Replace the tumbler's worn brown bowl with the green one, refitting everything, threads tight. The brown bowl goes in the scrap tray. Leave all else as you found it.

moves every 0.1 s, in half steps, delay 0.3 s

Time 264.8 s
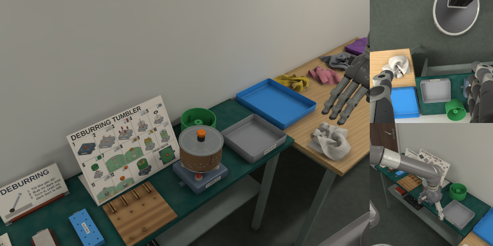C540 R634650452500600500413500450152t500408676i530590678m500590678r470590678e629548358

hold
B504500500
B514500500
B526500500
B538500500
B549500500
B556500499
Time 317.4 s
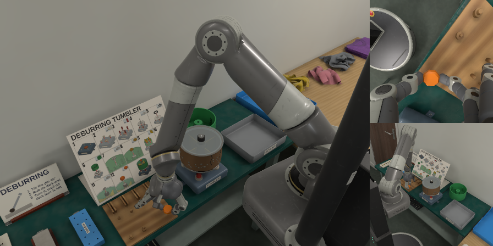C540 R480743417499600500406499535029t500473675i530608670m500525677r470597676e518581425

hold
hold
Rt500516495m500476491
R500500500500498500500t500503499m500496499
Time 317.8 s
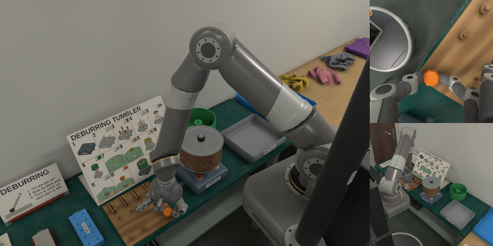C540 R480746418499600500406499535029t500473675i530608670m500525677r470597676e515584425

Rt500499500m500501500
Rt500497500m500502500
Rt500497500m500502500
R500496500t500495500i500503498m500505500r500505497
R503474501t500495500i500508494m500505500r500515491
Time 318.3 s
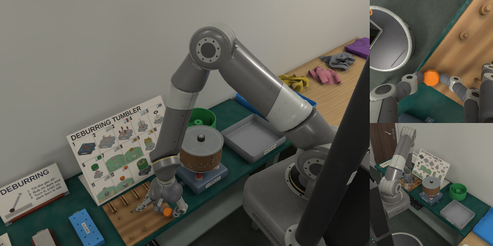C540 R480746417499600500406499534032t500471675i530608670m500527678r470597676e515584425

R503448501t500497500i500511492r500520487
R503428501500502500500i500510492r500519487
R503414505500506500500i500506495r500513490
R509404515499514498500i500505496r500508494
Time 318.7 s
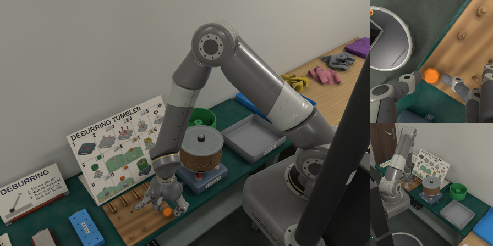C540 R480742417499600500406499534042t500466675i530611668m500532678r470606671e516582425

R516396527499524498500i500505496r500504496
R525398541499538498500r500502498e592442499
R532406553499548498500i500505495r500502498e589448493
R541416564497560499500i500505496r500503497
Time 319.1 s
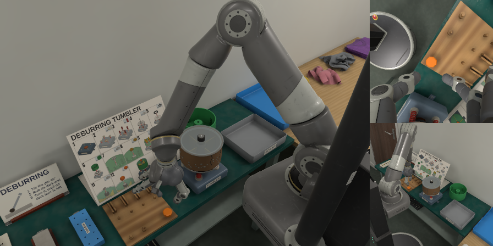C540 R481722420499600501409498541044t500466675i530617664m500533678r470623658e530570425

R543424572497572499500i500505496r500505496
R547434579499578498500
R550442584499578498500i500503497
R552452588499572498500r500501499
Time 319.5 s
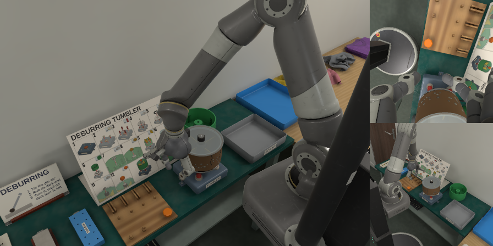C540 R489702432498600501433498574044t500466675i530621661m500533678r470621660e550557422

R554460591499562498500
R556472594499550498500
R554482591499536498500
R543500572499524498500
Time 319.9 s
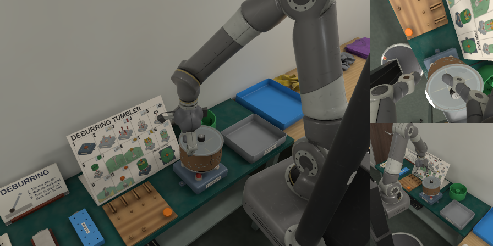C540 R501690451499600500484500599044t500466675i530625657m500533678r470625657e562551417

R530512550502514499500
R514510524502506499500
hold
hold
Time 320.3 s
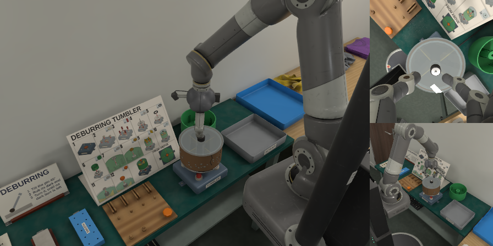C540 R511687469500600499510501599044t500466675i530625657m500533678r470625657e566552420

hold
R500528500
R502554499
R500554500
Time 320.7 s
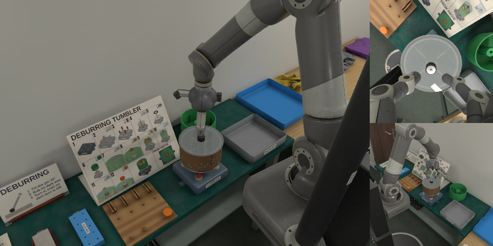C540 R512688471500600500512500599044t500466675i530625657m500533678r470625657e566552421

R500540500
R502520499
hold
hold
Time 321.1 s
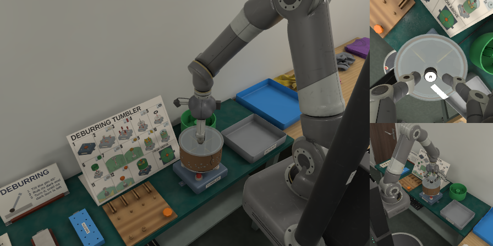C540 R512698471500600499512500599044t500466675i530625657m500533678r470625657e563555427

Rt500503501m500497501
Rt500504501m500496501
Rt500504500m500496500
Rt500505500m500495500
Rt500505500m500494500
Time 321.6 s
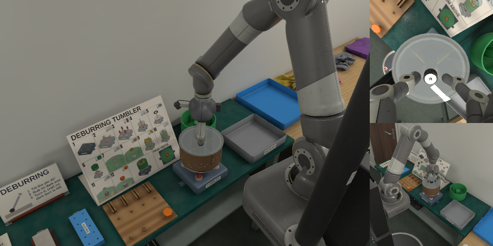C540 R512699471500600500511500599042t500467676i530625657m500532678r470625657e562556428

R500502500t500505500
Rt500505500m500495500
Rt500500499m500494500
Rt500499500m500494500
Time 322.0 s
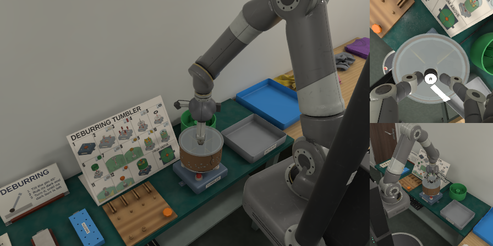C540 R512699471500600500511500599032t500472676i530625657m500527678r470625657e562556428

Rt500504499i500499501m500495498r500499501
Rt500511497i500494505m500489496r500495504
Rt500516495i500493506m500483493r500493506
R500498500t500515495i500492506m500481492r500493506
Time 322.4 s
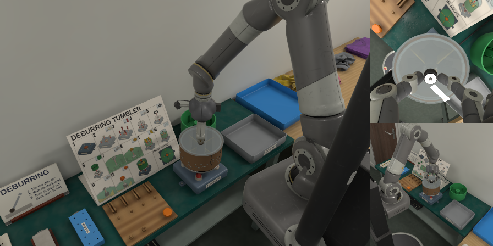C540 R512699471500600500512500599028t500471676i530625657m500522678r470625657e562556428

R500482500i500492506m500480492r500492506
R500464500i500492506r500492506
R500452500i500492505r500492506
R500448500t500512496i500492505m500482493r500492505
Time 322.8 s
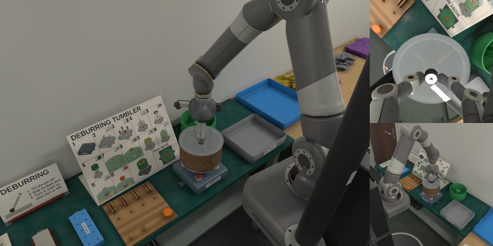C540 R512699471500600500512500599024t500474676i530617663m500522678r470618663e562556428

R505438501500502500500t500514496i500492505m500480493r500492505
R515426505i500492505
R539422511500506500500i500492505r500494503
R564430518500510500500i500493504m500480492r500495503
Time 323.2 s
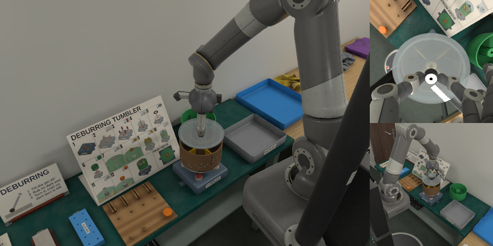C540 R512688471500600500512500599024t500474676i530607670m500522678r470608670e565552422

R583454530499512498500
R592480541499514498500i500498501r500496502
R588504554499520498500i500499500r500498501
R580520564499524498500
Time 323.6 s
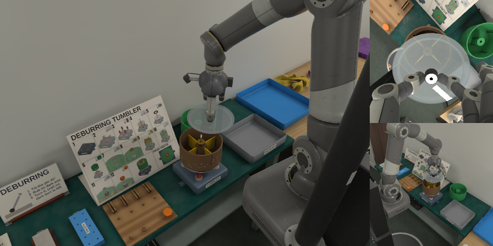C540 R523672474499600501517499598024t500475676i530598675m500522678r470601674e573548410

R567530574500526500500i500499500r500499500
R556538583500528500500i500498501
R543542588500532500500e501530583
R534546592502536499500r500497501
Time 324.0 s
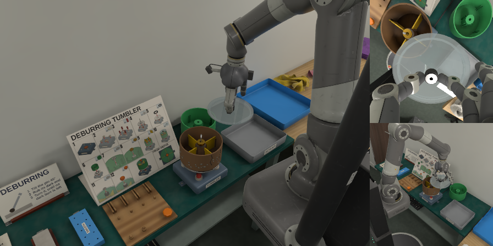C540 R542674487500600500533500594024t500475676i530596676m500522678r470599675e576548412

R525548592502540499500
R516548593502542499500
R509550593502544499500
R504552593502544499500
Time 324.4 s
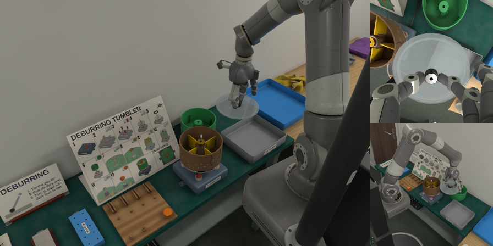C540 R551684507500600499556501583024t500475676i530595677m500522678r470596676e576554430

R501552592502540499500
R499554592503538501500
R496558591503536501500
R492560588503532501500
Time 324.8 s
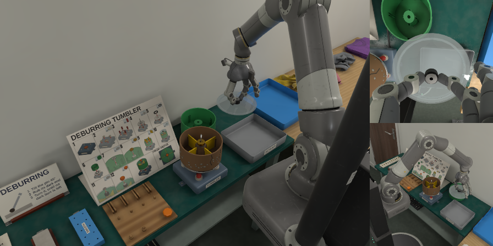C540 R554695527500600498580501559024t500475676i530595677m500522678r470595676e572566448

R490562585504528500500
R488566582503524501500
R491574578503520501500
R491580571503518501500
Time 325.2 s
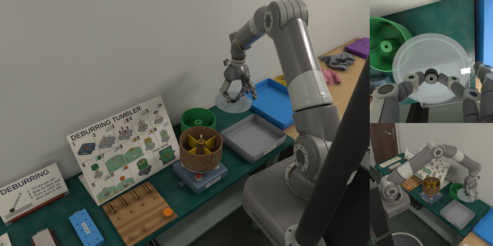C540 R553709547500600498593501536024t500475676i530595677m500522678r470595676e568584464

R491580555503514501500
R490576538503510501500
R493558520503508501500
R496536509
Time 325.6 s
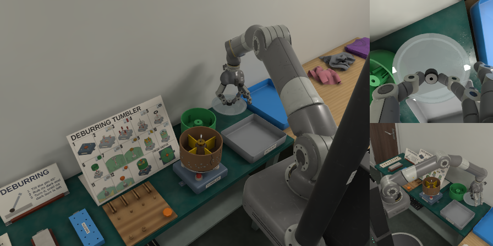C540 R552726563500600498598501522024t500475676i530595677m500522678r470595676e565608477

R497514502
R497502499502500499500
hold
R498498501
